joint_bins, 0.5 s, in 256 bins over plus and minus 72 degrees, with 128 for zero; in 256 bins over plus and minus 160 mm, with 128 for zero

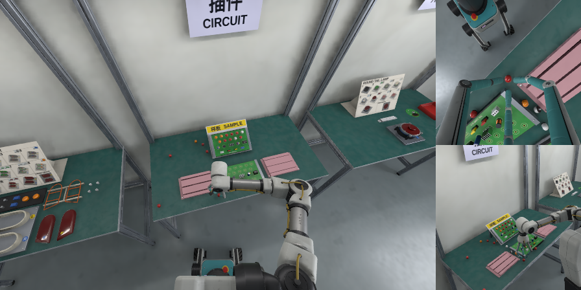R joints 70 28 -89 115 69 -90 57, 478 -7 819, 0 0 -100, 87 50 0, 29, tips 0 -21 199, 18 10 199, -18 11 200. Torso joints 366. Base. Camera 76 -5 1881, 58 0 -81, 0 -100 0

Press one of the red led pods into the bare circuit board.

127 128 127 127 126 129 128 42 128 128 128 128 128 128 128 128 128 128 128 128 128
